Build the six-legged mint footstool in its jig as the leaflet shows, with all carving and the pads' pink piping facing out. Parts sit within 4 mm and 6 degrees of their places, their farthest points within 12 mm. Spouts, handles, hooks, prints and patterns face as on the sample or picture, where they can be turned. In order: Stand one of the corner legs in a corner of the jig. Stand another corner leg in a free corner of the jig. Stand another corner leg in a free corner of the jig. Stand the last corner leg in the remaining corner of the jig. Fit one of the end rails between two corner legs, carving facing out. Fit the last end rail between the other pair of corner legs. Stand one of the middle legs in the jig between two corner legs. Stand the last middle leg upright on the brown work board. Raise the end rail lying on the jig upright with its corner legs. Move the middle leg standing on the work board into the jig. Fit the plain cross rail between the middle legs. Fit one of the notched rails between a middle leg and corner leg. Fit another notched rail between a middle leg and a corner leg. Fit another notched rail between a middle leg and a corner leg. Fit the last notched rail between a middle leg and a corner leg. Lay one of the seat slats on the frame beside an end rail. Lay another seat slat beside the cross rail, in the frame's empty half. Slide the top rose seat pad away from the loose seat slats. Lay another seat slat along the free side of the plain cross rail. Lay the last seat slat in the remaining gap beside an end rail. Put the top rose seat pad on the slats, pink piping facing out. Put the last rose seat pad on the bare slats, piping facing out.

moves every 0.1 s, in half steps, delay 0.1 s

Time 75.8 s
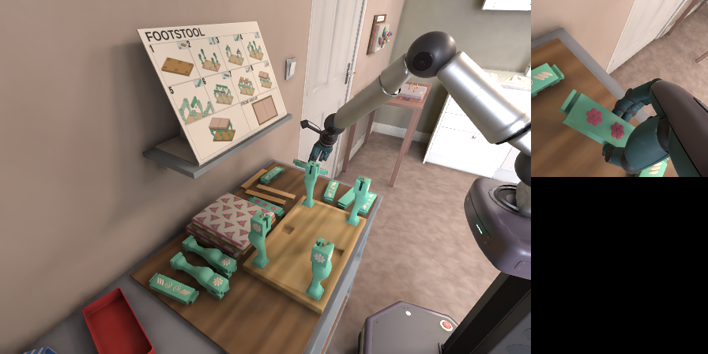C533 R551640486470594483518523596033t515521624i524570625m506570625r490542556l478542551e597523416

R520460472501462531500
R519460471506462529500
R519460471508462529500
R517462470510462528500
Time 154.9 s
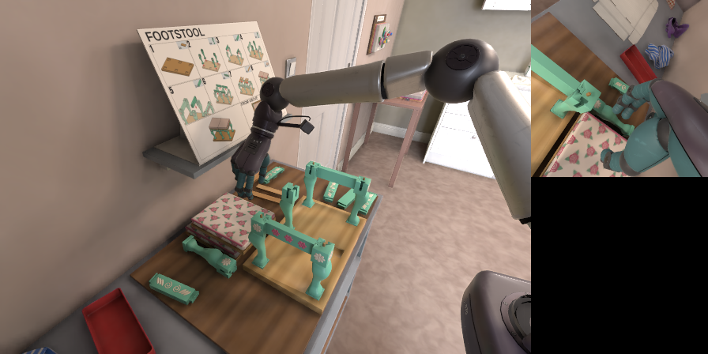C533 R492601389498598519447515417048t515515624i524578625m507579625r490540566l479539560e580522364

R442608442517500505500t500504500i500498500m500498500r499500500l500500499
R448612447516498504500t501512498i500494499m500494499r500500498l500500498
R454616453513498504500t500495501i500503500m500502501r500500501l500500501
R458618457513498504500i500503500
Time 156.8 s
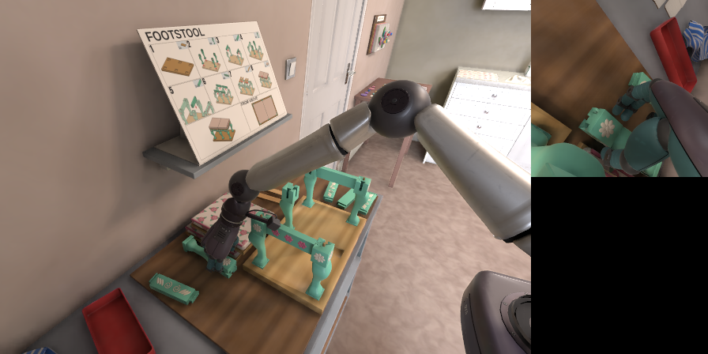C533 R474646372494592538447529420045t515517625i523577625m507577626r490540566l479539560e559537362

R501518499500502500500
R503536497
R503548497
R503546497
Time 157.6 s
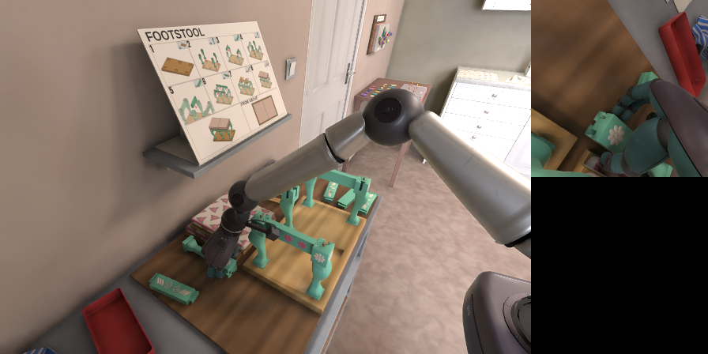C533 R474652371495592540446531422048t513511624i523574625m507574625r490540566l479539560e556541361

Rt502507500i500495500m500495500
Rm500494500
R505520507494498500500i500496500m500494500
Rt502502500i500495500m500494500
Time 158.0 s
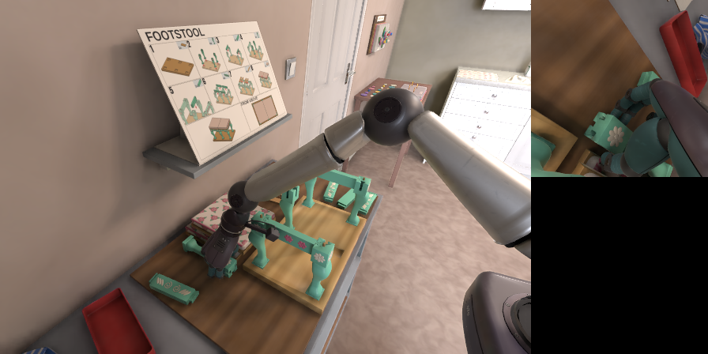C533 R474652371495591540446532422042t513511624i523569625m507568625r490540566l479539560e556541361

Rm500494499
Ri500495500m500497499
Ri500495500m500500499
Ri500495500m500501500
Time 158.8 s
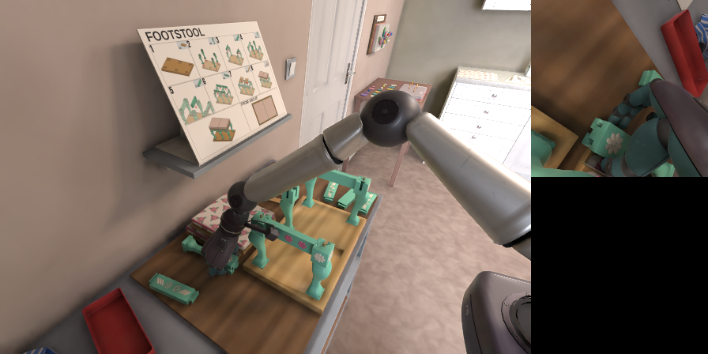C533 R474653371495592540447532422040t510506624i524559626m507563625r490540566l479539560e555542361

Rt506526498i498492497m499492497r500500498l500500498
Rt507539493i497487494m499486494r500500497l501500497
Rt507542491i497485493m499487494
Rt507542491i497483493m499489495r500500497l501501497
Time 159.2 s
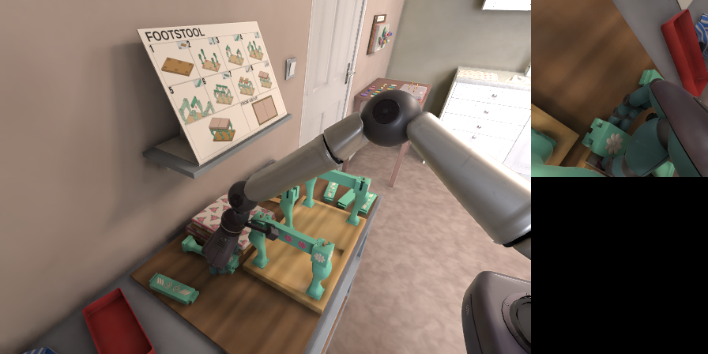C533 R474653372495591540446532422035t510508624i523557625m506558623r490540564l479539558e556541361

Rt508540492m499488495r500500497
Rt509535492i497484494m499489496l500500498
Rt509537491i497483494m500488495r500500497l500500498
hold
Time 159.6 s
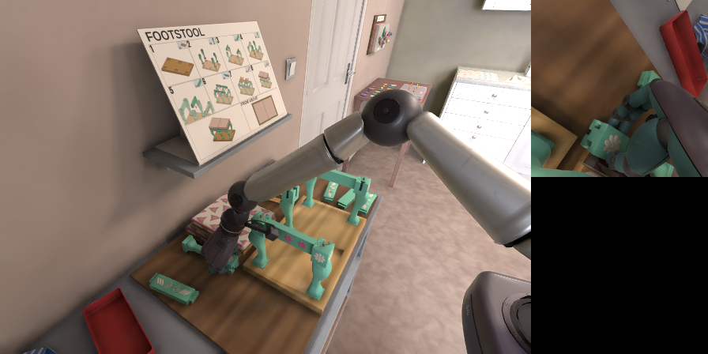C533 R473652371495592540446531422025t508515623i523554625m505555623r490540561l479540555e556541361

Rt510539490i495483493m500488494r500501497l500501498
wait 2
R509516505t505521497i496493497m499494497
R507514504499498499500t500500499i501500500m499500500r500499501l500500501
R506512503t500498500i501502500m500502500
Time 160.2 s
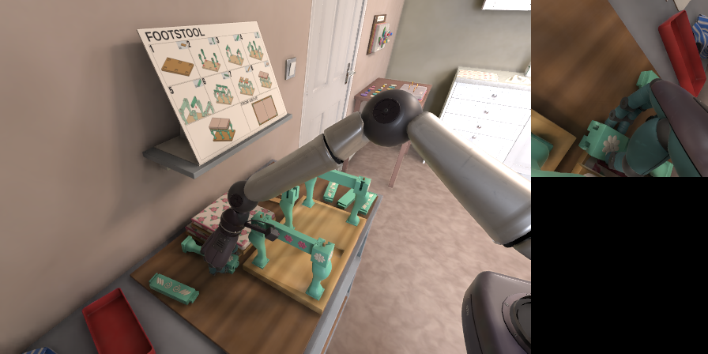C533 R473652371495592540446531422024t508514624i526552625m507554623r490541558l479541553e556541361

R504510501500500500500t501496500i501504500m501505500
R503506503t504493501i501515500m501515501r500500502l500500501
R501504501t507492501i499525500m500521502r500500502l501498503
R498502496t510495501i500518500r499501504
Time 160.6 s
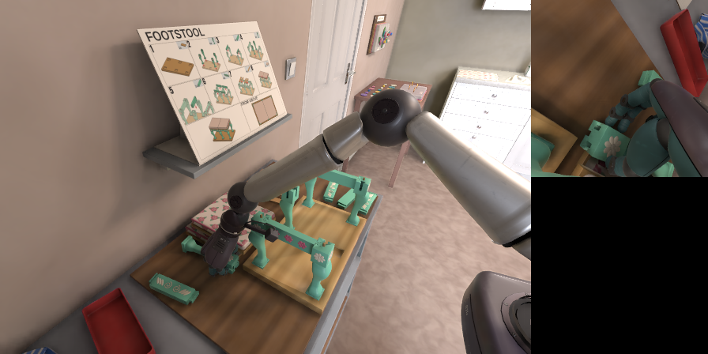C533 R473653371495591540446532422031t506510623i527555625m507557623r490540559l478541553e555541361

R498502490t511499501i497511500m499510501r500501504l501499503
R497500486t509503501r500500504l500500502
R495502485t508505501r500500502l500500502
R495502485t507507501i499500500r500500502l500500502
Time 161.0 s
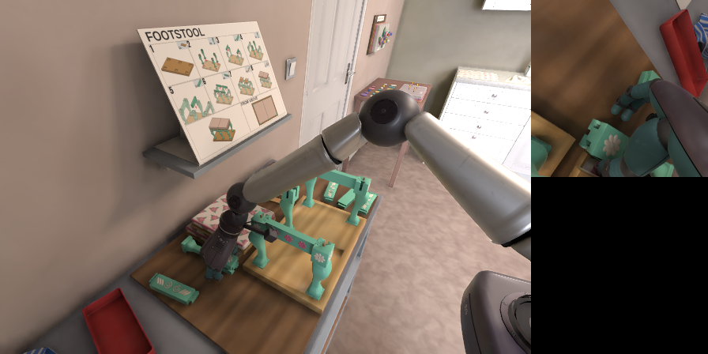C533 R473653371495591540446531422059t513502624i526577626m506576625r490541563l479539557e555541361

R494502486t506509500
R497502489t505511500r500500501
Rt503513500
Rt503514500
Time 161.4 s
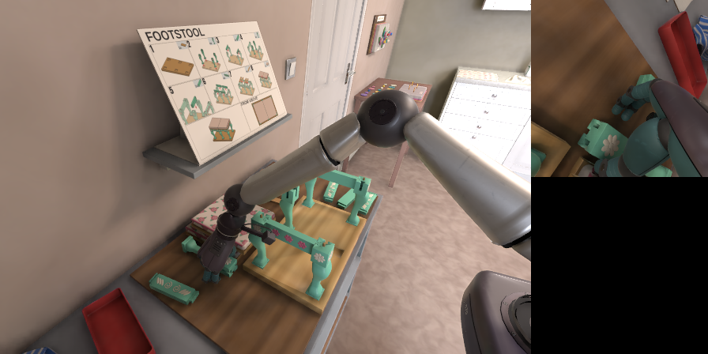C533 R471653369495591540446532422061t517501624i524577626m506577625r490541566l479539559e554541360

Rt502514500
Rt502514500
Rt497501500
Rt496498500
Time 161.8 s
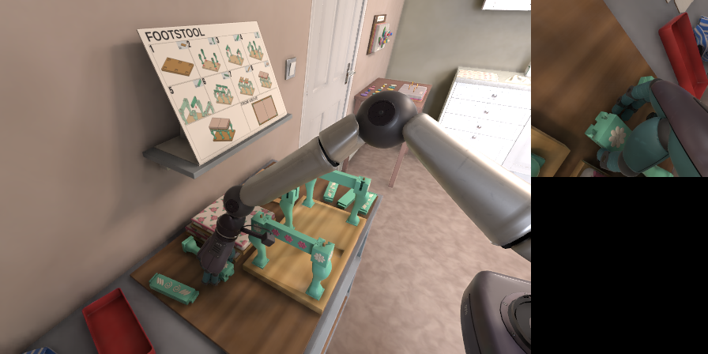C533 R471654368495592540446531422048t520515624i524577626m506577625r490541566l479539559e554541360

Rt496495500
R503500500500502500500t498498500
R501504501500506500500t499502500
R503506503499510501500t499504500
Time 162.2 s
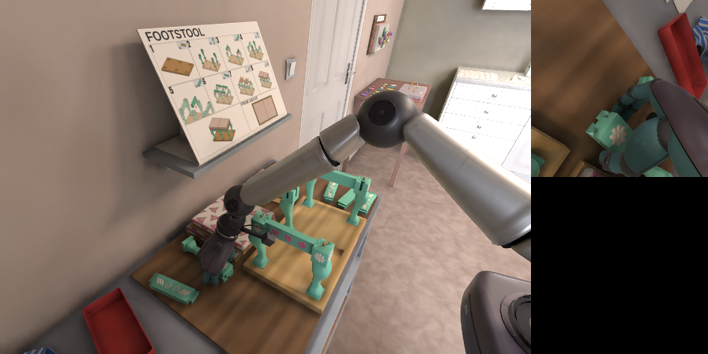C533 R471654368495592540446531422050t516512624i524577626m506577625r490541566l479539559e554541360

R504506501497512500500
R506506503497510500500
hold
R503500500t500501500
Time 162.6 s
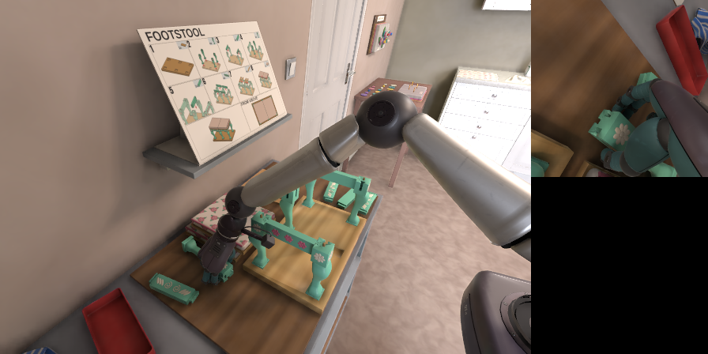C533 R472655369497592539441530425047t515515624i524577626m506577625r490541566l479539559e554541360

hold
Rt500505500i500494500m500495500
hold
Ri500494500m500495500
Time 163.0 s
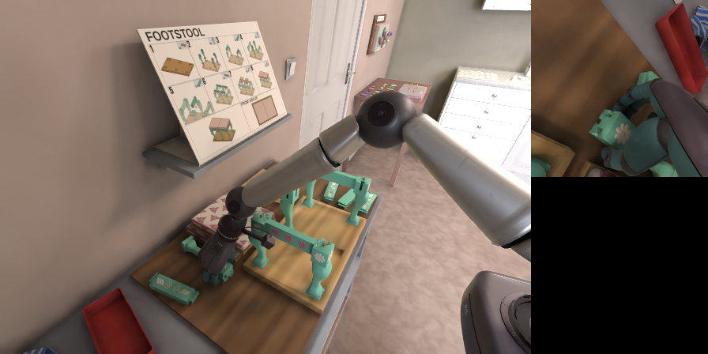C533 R472655369498592538441530425042t515518624i524575626m506575625r490541566l479539559e554541360

Rt500499500i500499499m500495500
Rm500495500
Rt500501500i499498500m501500500
Rt501515497i499492499m500496498r500500499l500500499
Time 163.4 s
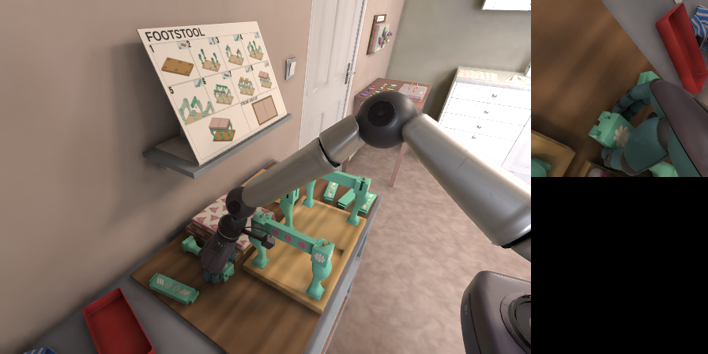C533 R472655369498592539441530425040t515517624i524572625m506570626r490541566l479539559e554541360

Rt502528493i498486497m499490496r500500497l500500498
Rt503536489i498482495m499485494l501500497
Rt503533490r500500497
Ri498481495m500484495r500500497l501501497
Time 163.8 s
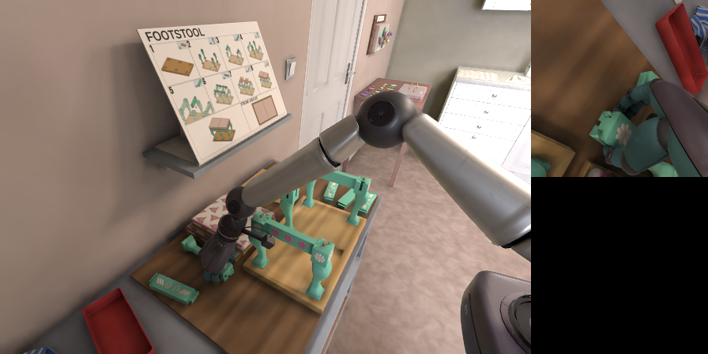C533 R472655369498592539441530425034t515521624i523571625m506570625r490541563l479539557e554541360

hold
Rt504533489m499485494r500500497l500500498
Rm499485494r500500497l500500498
hold
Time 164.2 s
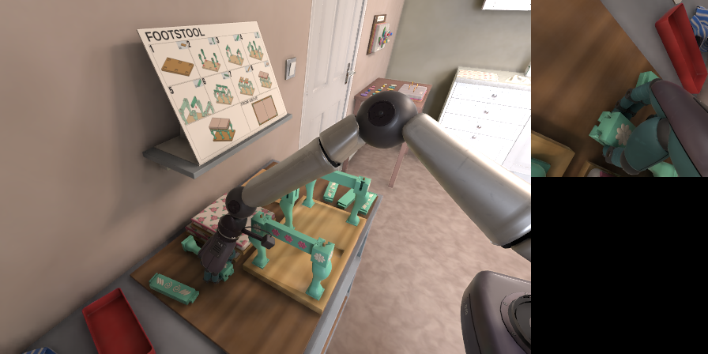C533 R472655369497592539441530425034t515521624i523570625m507569625r490541560l479540554e554541360

hold
Rr499501498l500501498
R501496499
R501476499
R501450499
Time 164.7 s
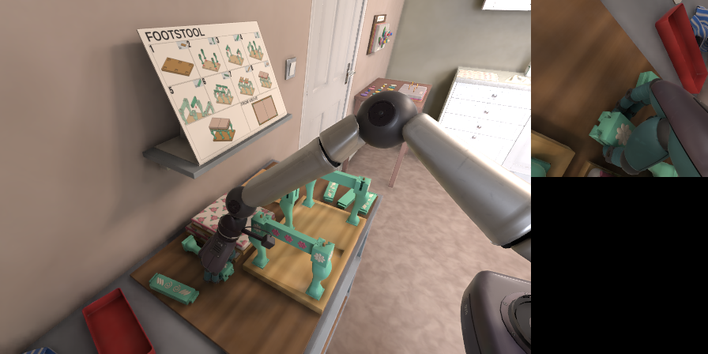C533 R472655369498592539441530425034t515521624i523570625m507569625r490541557l479541552e554541360

R502426504511496494500r500502499l500501500
R503414508521490486500
R505400518523484483500
R511390526520480484500
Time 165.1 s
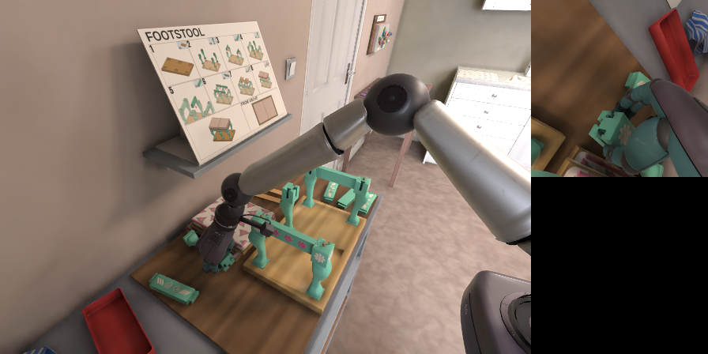C533 R472645369499590543443535425033t515522624i523570626m507569625r490543556l478541551e554534356

R522382539513476485500
R532382548505474488500
R544386556497472492500
R551394563488472495500
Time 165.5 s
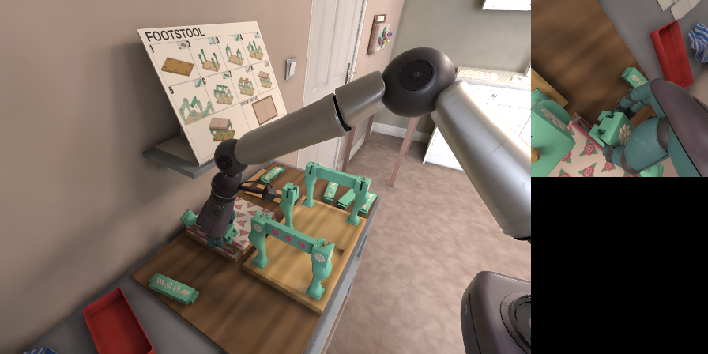C533 R476623377500586551459547422033t515522624i523570626m507569625r490543556l478542551e557524352

R564404567480472498500
R574414570473474503500
R587424571469476504500
R597436569465480506500
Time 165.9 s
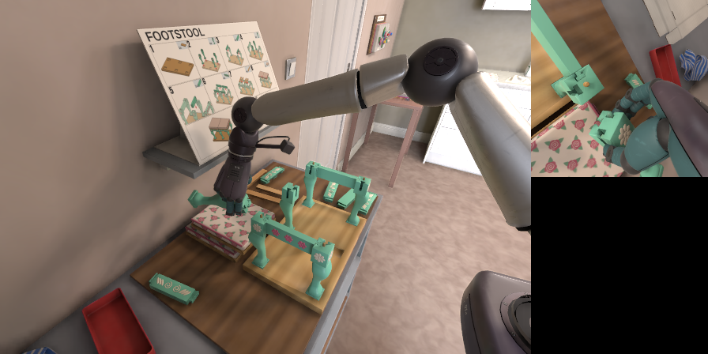C533 R484609386495590542471539413033t515522624i523570626m507569625r490543556l478542551e568521357

R608450563466488507500
R614462556469494507500
R622468544476504508500e593500528
R626474528482512508500
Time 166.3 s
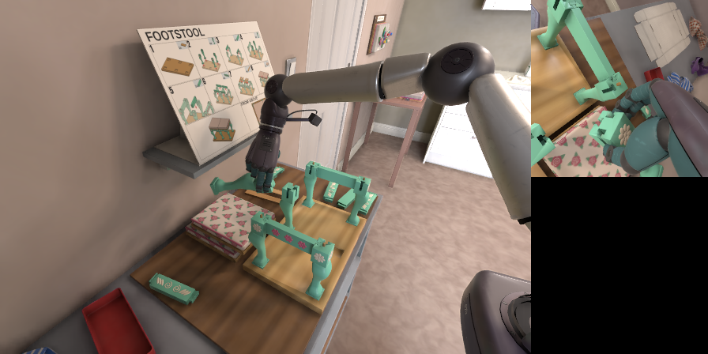C533 R503599398488597521479518404033t515522624i523570626m507569625r490543556l478542551e581523365

R628476511492522506500
R626478496502530504500
R615478481510536501500
R605480468516538501500
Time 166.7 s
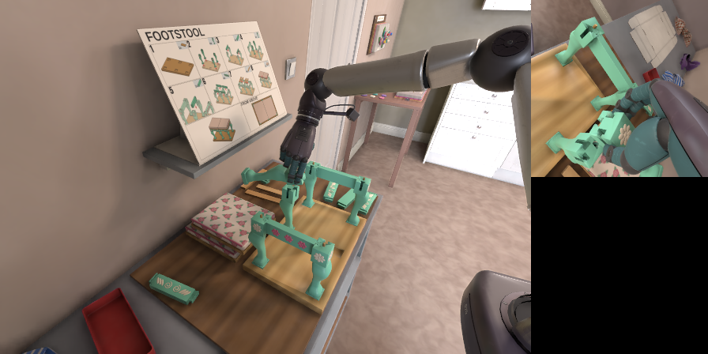C533 R525596401487597519466514407033t515522624i523570626m507569625r490543556l478542551e599517364

R590480461521538498500
R582482455522536496500
R570484456520530496500
R559486459515524498500
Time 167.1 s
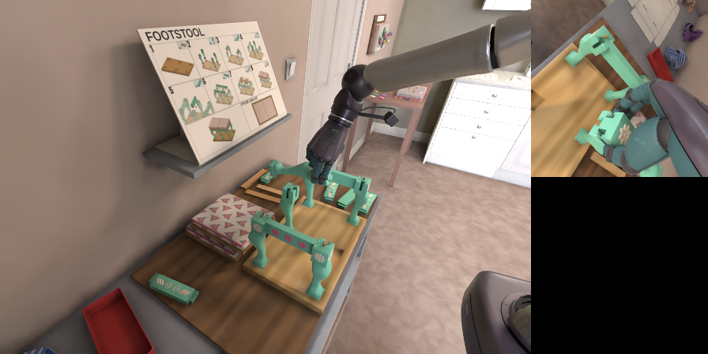C533 R540592395493594533447524419033t515522624i523570626m507569625r490543556l478542551e613502350

R540490471510514498500
hold
hold
hold
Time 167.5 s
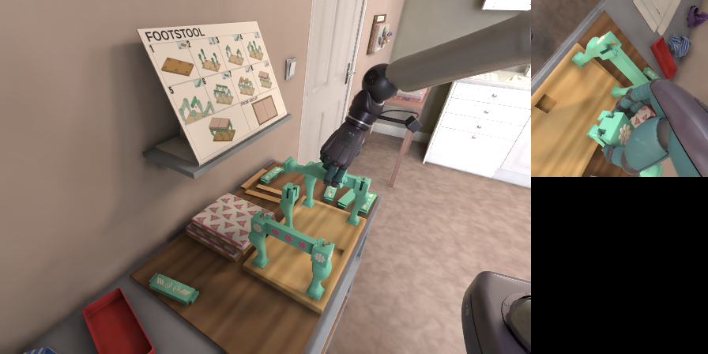C533 R547591391497592538440529425033t515522624i523570626m507569625r490543556l478542551e616495338

hold
B499498500
B496491500
B492482500
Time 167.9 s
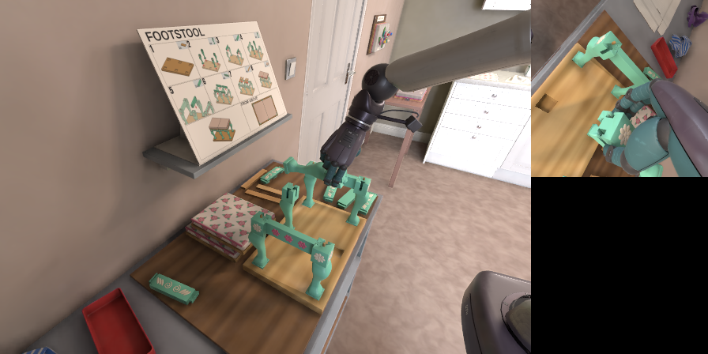C533 R547591392497592538441529425033t515522624i523570626m507569625r490543556l478542551e616495338

B487472500
B483464500
B480456500
B477451500
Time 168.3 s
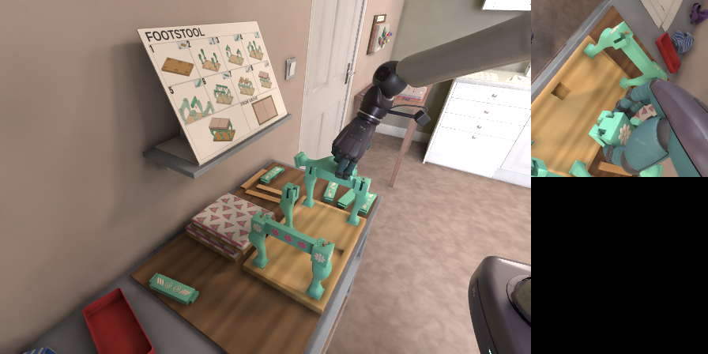C533 R558591402497592538441529425033t515522624i523570626m507569625r490543556l478542551e625495346

B475446500
B473443500
B472440500
B472440500
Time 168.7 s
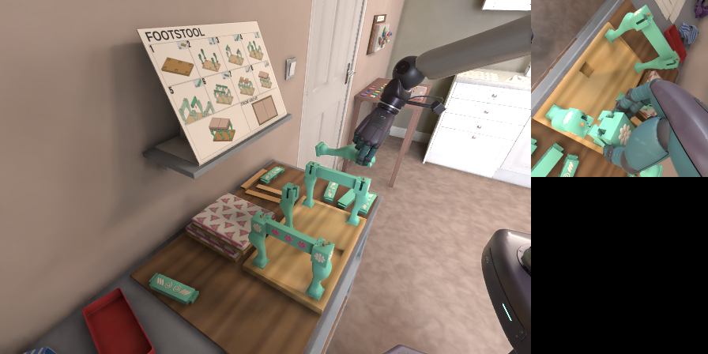C533 R577591420497592538441529425033t515522624i523570626m507569625r490543556l478542551e644495364

B473441500
B474443500
B476447500
B478453500
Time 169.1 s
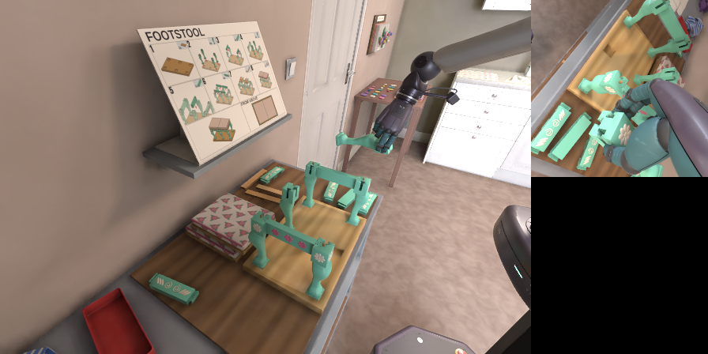C533 R598591440497592538441529425033t515522624i523570626m507569625r490543556l478542551e665495384

B481460500
B485467500
B489475500
B493484500
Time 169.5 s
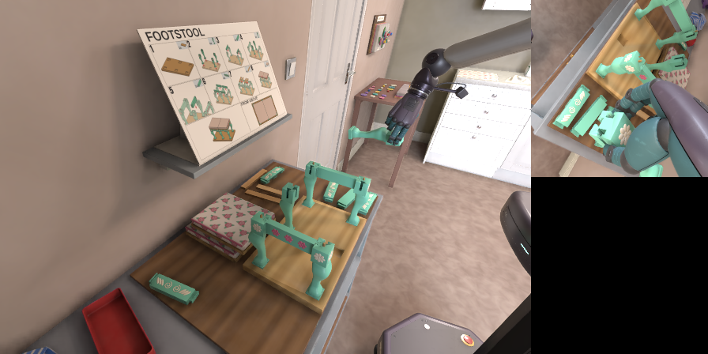C533 R612591453497592538440529425033t515522624i523570626m507569625r490543556l478542551e680495398

B497493500
hold
hold
R485502478507494495500 B500500500
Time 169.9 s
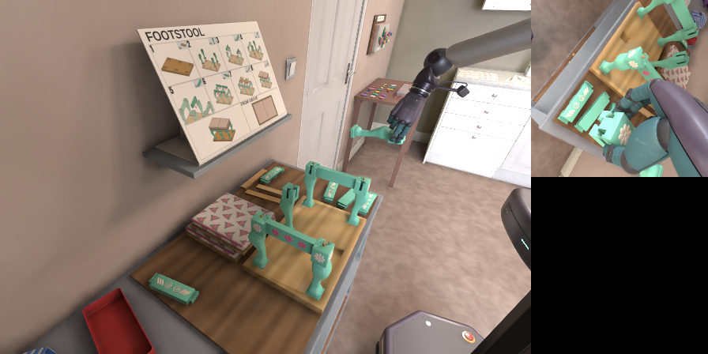C533 R614591455497592538441529425033t515522624i523570626m507569625r490543556l478542551e683495401

R470504459514486491500
R453506438522478485500
R447508430528474482500
R447510430530470479500
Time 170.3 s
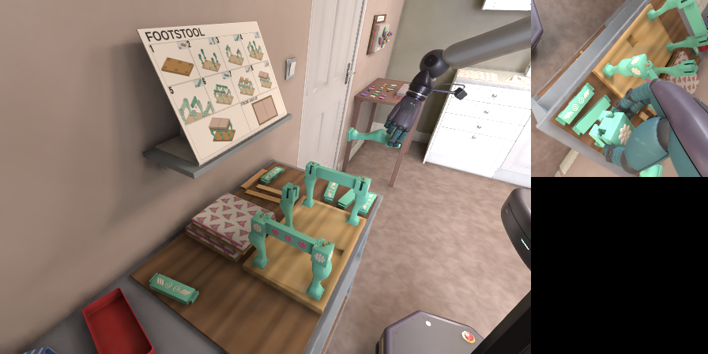C533 R608592449499589546449539423033t515522624i523570626m507569625r490543556l478542551e679493399

R452510434530468479500
R455510437530468479500
R459510441529468480500
R462510444529468480500
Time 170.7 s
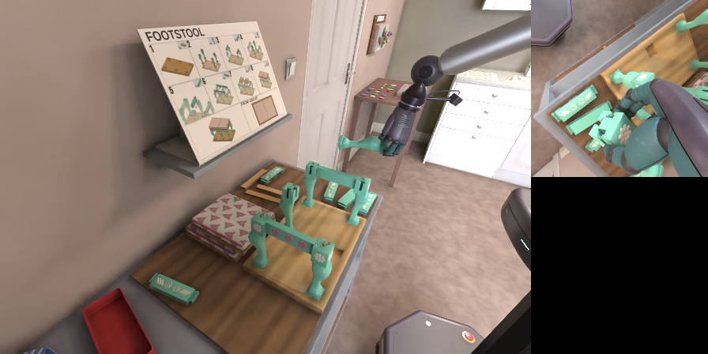C533 R600594438500579561469558424033t515522624i523570626m507569625r490543556l478542551e671489392

R464510445529468480500
R465510449530468479500t505532489i499481494
R467512451530468479500
R468512452529466477500
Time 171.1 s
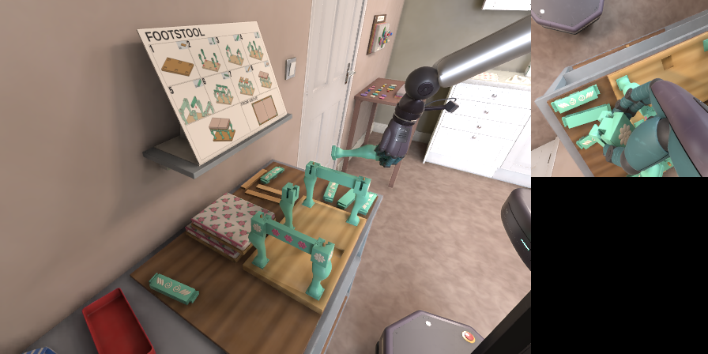C533 R594595430497569572488571431033t515522624i524570625m507569625r490543556l478542551e663488389

R470512453527466479500
R471510455527466479500
R471510455529466480500
R473512456527466479500
